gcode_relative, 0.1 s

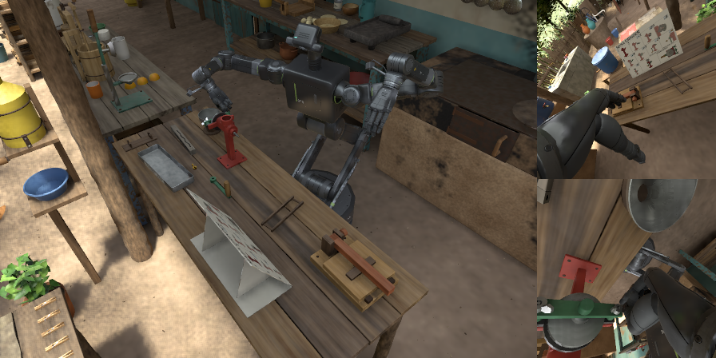R 376 -293 190, 20 92 -34, -48 -21 -85, 0, tips 21 44 80, 18 46 124, 6 44 75, -10 40 66, -22 39 60. L 352 454 397, 0 0 -100, -100 0 0, 96, tips 15 12 123, 21 -106 124, 4 -106 125, -13 -107 122, -28 -104 102. Base. Camera 1452 889 1171, -56 -49 -67, -62 78 -5

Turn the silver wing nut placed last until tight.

T1 G91 G1 X-1.2 Y0.8 Z7.8
